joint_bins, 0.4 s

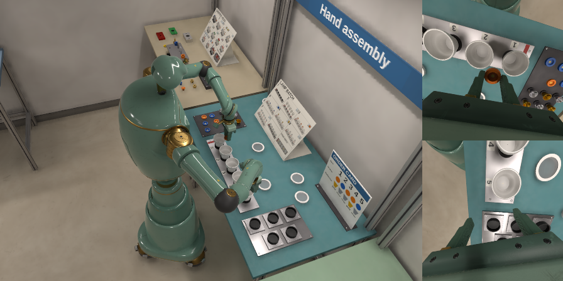R joints 81 77 -104 122 -130 84 -83, 330 -357 154, -1 0 -100, 96 30 -1, 85. L joints 83 19 -104 103 104 -91 115, 381 45 150, 0 1 -100, -2 100 1, 33. Torso joints 462. Base. Camera -170 -1174 1547, 24 64 -73, 94 -33 2

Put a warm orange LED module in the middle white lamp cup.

128 128 128 128 128 128 128 197 121 69 131 83 135 122 103 67 128 128 128 128
